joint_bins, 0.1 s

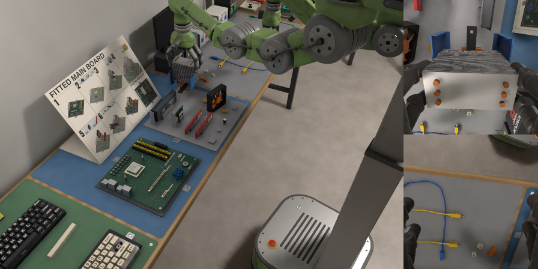R joints 6 -20 83 53 113 156 -3, 479 -237 184, 0 0 -100, -34 94 0, 126, tips 18 -74 147, 18 74 147, -18 74 147, -18 -74 147. L joints -12 52 14 34 137 123 -16, 676 66 159, 0 0 -100, 97 26 0, 88, tips 18 52 147, 18 -52 147, -18 -52 147, -18 52 147. Torso joints 759. Base. Camera -146 958 930, 46 -56 -69, -78 -63 -2

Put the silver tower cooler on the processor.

128 128 128 128 128 128 128 255 128 128 128 128 128 128 128 128 128 128 128 128 128 128 128 128 128 128 128 148 128 128 128 128 128 128 128 128 128 128 128 128 128 128 128 128
